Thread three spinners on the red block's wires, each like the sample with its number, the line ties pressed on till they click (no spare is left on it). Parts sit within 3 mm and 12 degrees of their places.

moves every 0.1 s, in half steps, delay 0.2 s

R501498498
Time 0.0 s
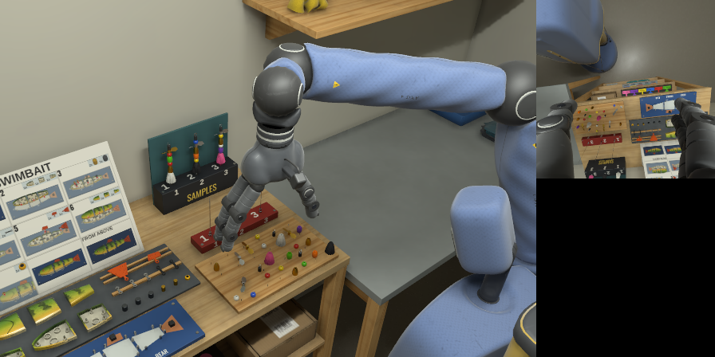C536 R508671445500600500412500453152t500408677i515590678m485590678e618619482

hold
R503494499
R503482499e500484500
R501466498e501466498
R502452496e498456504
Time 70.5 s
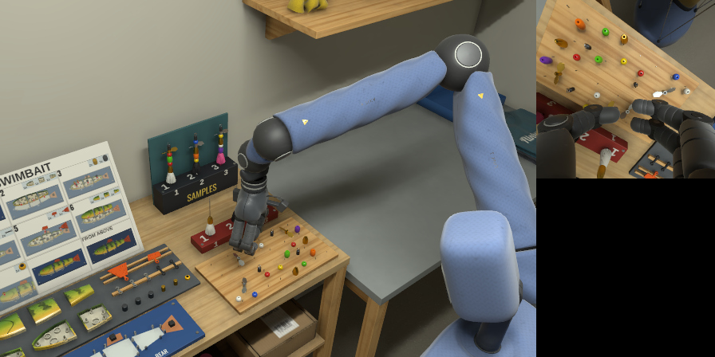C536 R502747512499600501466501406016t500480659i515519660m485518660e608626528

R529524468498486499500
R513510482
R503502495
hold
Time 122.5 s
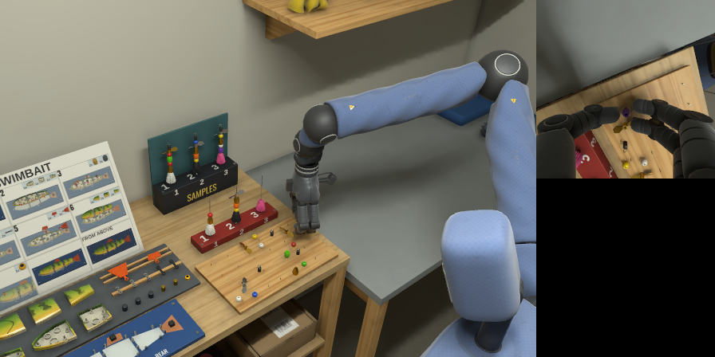C536 R534756546500600500522500402016t500480659i515519660m485519660e640642548

R500518496
R500510496
R499504497
hold
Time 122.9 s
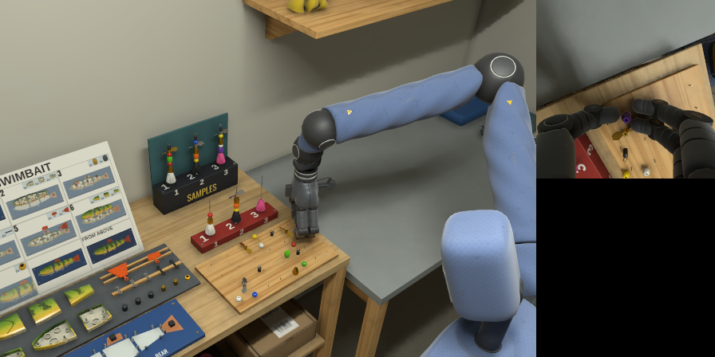C536 R534761546500600500522500402016t500480659i515519660m485519660e639645550

Rt500504500i500495500m500495500
Rt500505500
Rt500505500i500495500m500495500
Rt500499500i500494500m500499500
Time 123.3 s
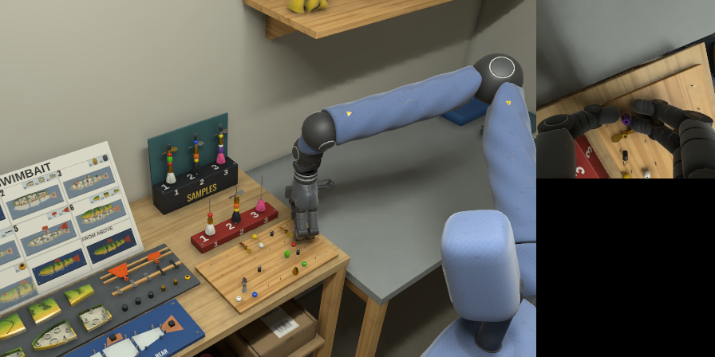C536 R533762546500600500522500402014t500481659i515518660m485518660e639645550

Ri500495500
Ri500494499m500500499
Rt500502499i500500499m500498499
Rt500504498i500500498m500497498
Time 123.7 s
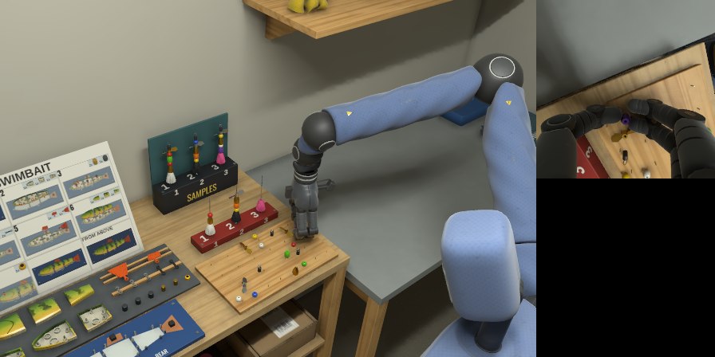C536 R533761546500600500522500402008t500482659i515511661m485515661e639645550

Rt500506498i500499499m500495498
Rt500505498i500498499m500495498
Ri500498499
Ri500498500m500494498
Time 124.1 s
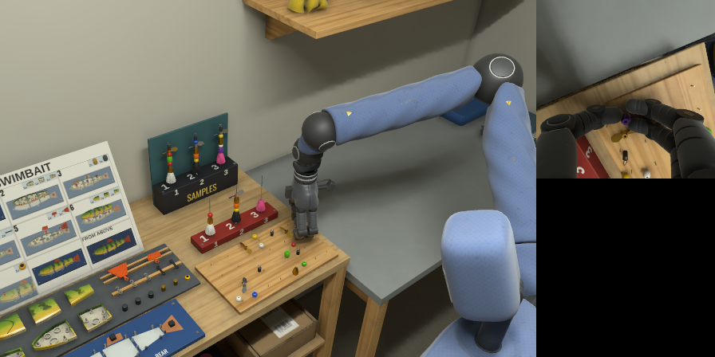C536 R533762546500600500522500402005t500484658i515509659m485514660e639645550

hold
Ri500499500
Rt500504499i500499500m500493497
hold
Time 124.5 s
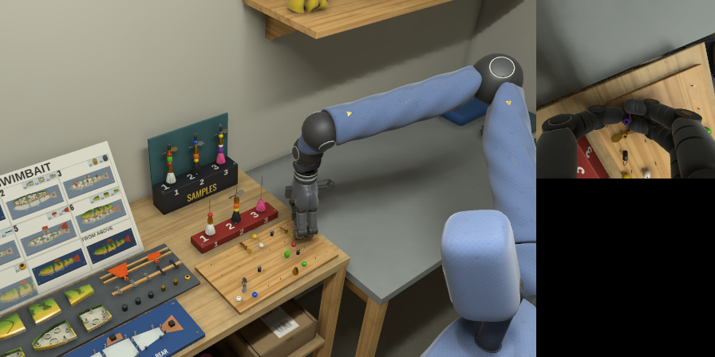C536 R533762546500600500522500402003t500485658i515507659m485514661e639645550

R501494498
R501488498
R499482497
R496474498
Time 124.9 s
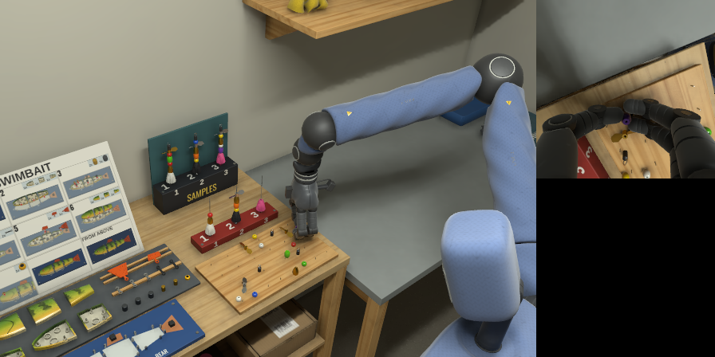C536 R534761546500600500522500402002t500485658i515506659m485514661e639645550

R487450504
R473426513e486466475
R455412522e467460468
R443410530e452462467
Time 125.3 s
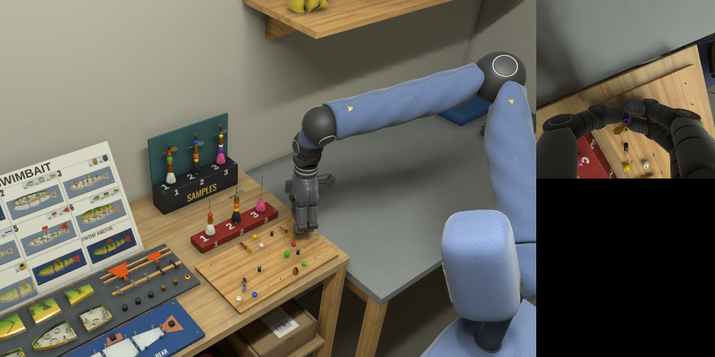C536 R533755546500600500522500402002t500485658i515506659m485514661e640643549

R438408534e444464465
R440412535e438454449
R440422535e432450439
R441436533e430464452
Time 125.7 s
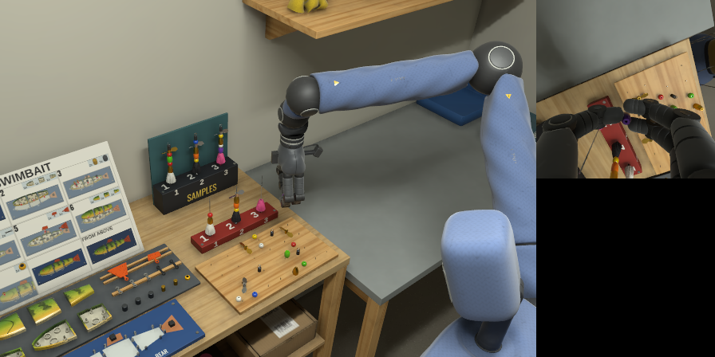C536 R522737553500600500522500402002t500486658i515506659m485514661e631633541

R451466527e442490478
R465494521
R484506510
hold
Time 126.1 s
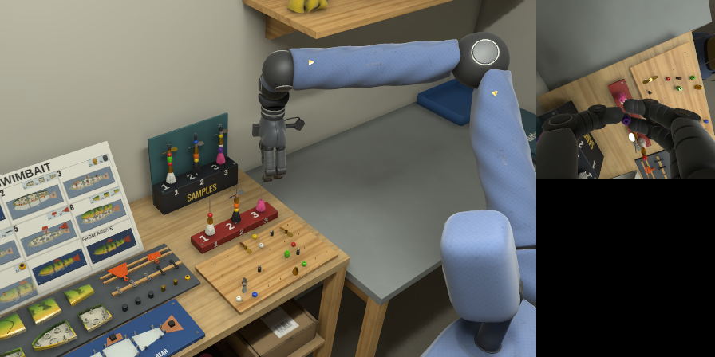C536 R510724560500600500522500402002t500486658i515506659m485514661e617626531

hold
hold
hold
hold
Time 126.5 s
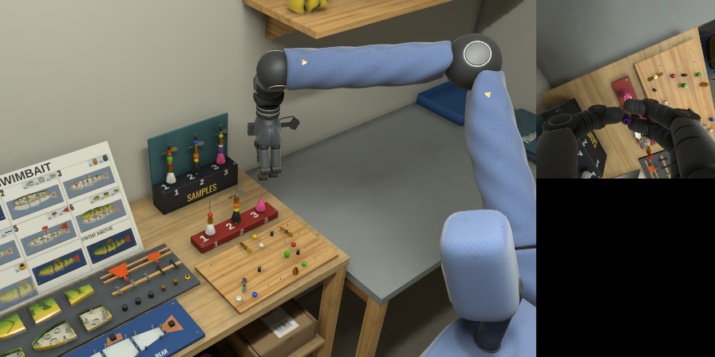C536 R508725562500600500522500402002t500486658i515506658m485514661e615626531

R499500497
R500504496
R500506496
R502508496
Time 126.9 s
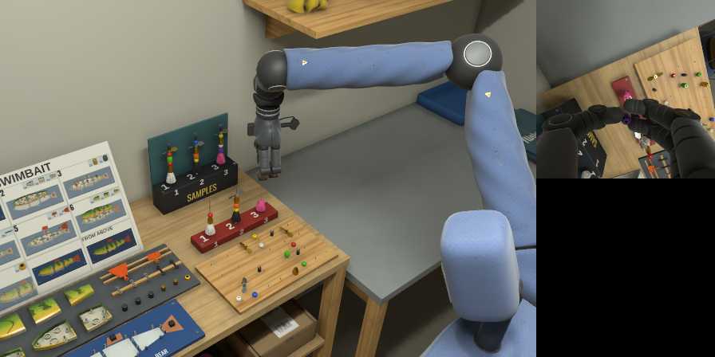C536 R507725562500600500522500402002t500486658i515506659m485514661e615627531

R501508498
R499508497
R499504497
hold
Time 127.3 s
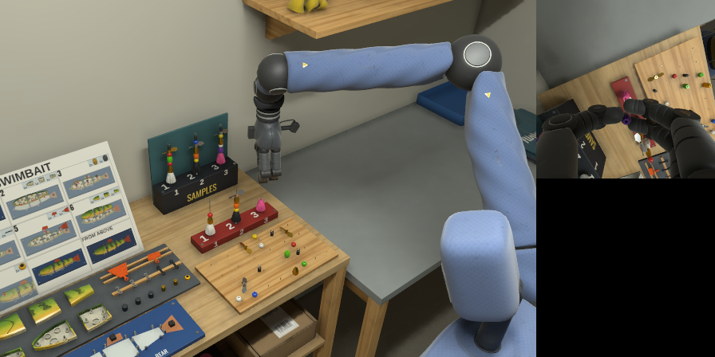C536 R508727561500600500522500402002t500486658i515506658m485514661e616628532

hold
R500508496
R500520496
R499538497
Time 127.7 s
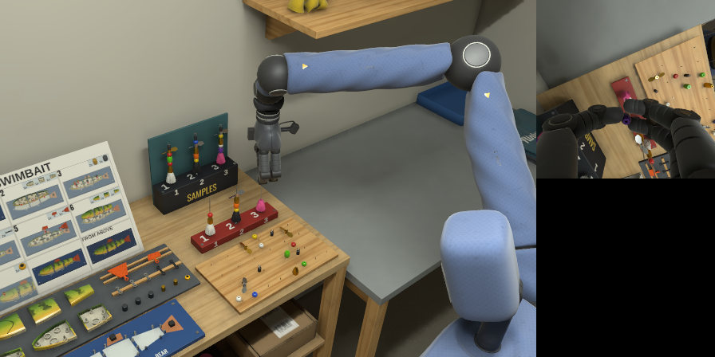C536 R508728561500600500522500402002t500486658i515506659m485514661e616628533

R499552497
R499560497e496530527
R499558497e496528525
R500546496
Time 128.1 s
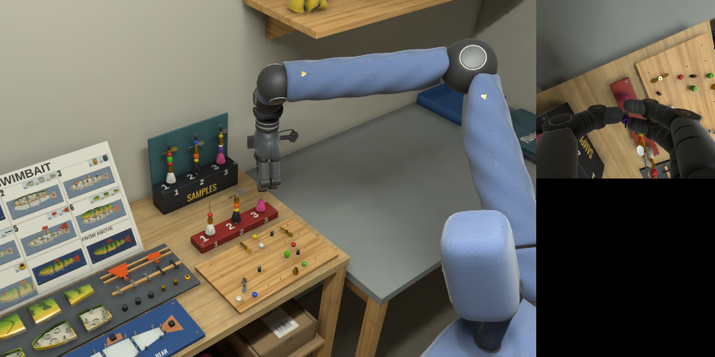C536 R508736562500600500522500402002t500485659i515506659m485514661e615632536

R500532496t500503499m500494497
R500516496t500501500m500498499
Rt500499500i500501500m500501500
Rt500498500i500503500m500502500
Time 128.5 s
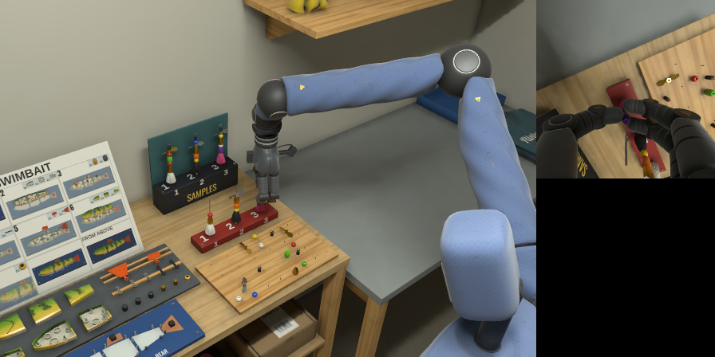C536 R508746562500600500522500402002t500485659i515506659m485514661e615636540

Rt500497499i500504500m500503500
Rt500496500i500505500m500504500
Rt500493500i500511501m500505500
Rt500496500i500510501m500503499
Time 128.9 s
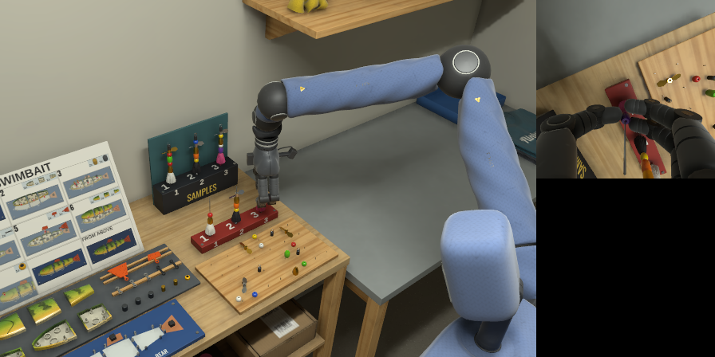C536 R508747561500600500522500402007t500483659i515508658m485516661e615637541

hold
Rt500501500
Rt500501500i500502501
hold
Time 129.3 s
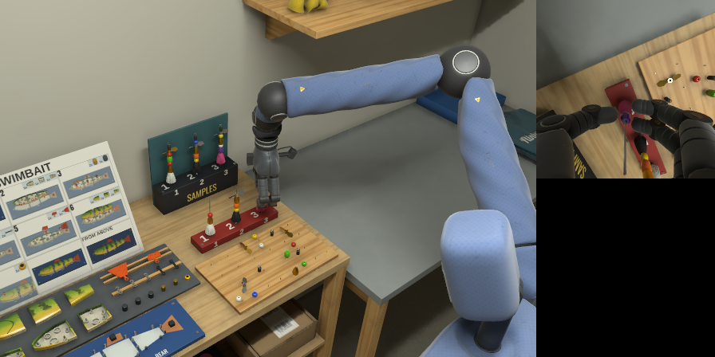C536 R508747561500600500522500402019t500478659i515518659m485520660e615637541

hold
R501486498
R501474498
R507460499
R519456498t500501500i500499500
R533468496t500503499i500498499m500498499
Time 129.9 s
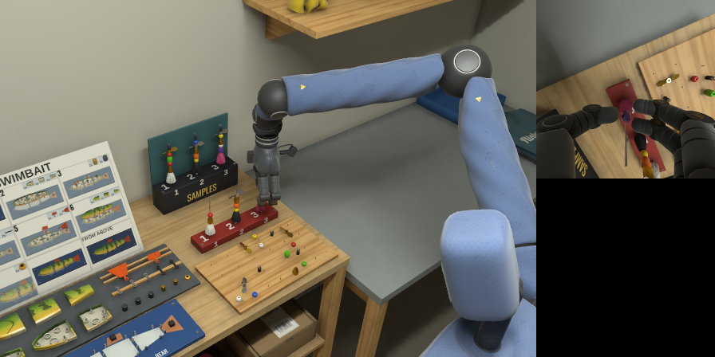C536 R508745562500600500522500402019t500478659i515520660m485520660e615636540

R542488487t500501500i500499500m500500501
R537510462500502500500t500502499i500499499m500499499e535500506
R526524435500506500500t500500501i500499500m500499500
R516530414499512497500m500499500
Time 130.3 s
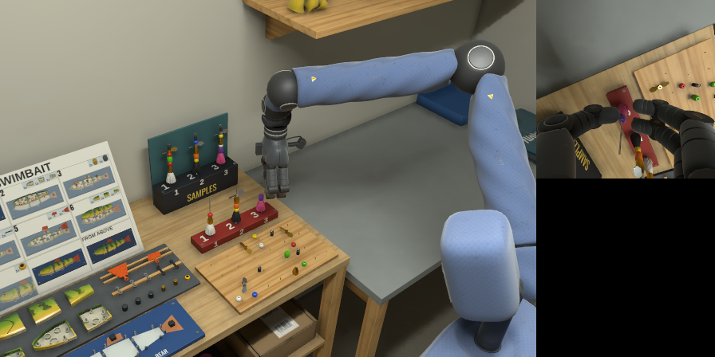C536 R514739561499600500522500402016t500480658i515519660m485519660e622633539

R513534406499516497500t500499500
R512536403498518499500e506516514
R512536403499520502500e504516513
R512534408500520500500e497518514
